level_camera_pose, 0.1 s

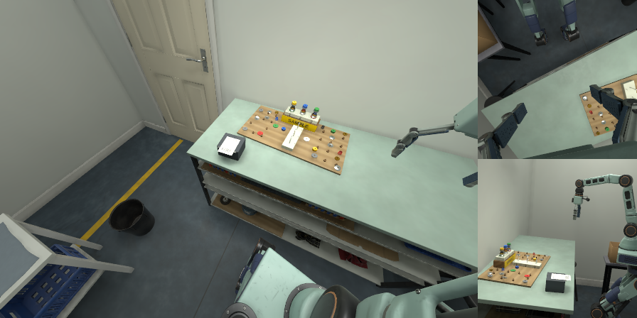R 489 338 240, 0 100 0, -80 0 61, 138. Base. Camera 672, 0 78 62, 100 0 0
R622585310500600500420500561138 B500500500

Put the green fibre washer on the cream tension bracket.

B545531547
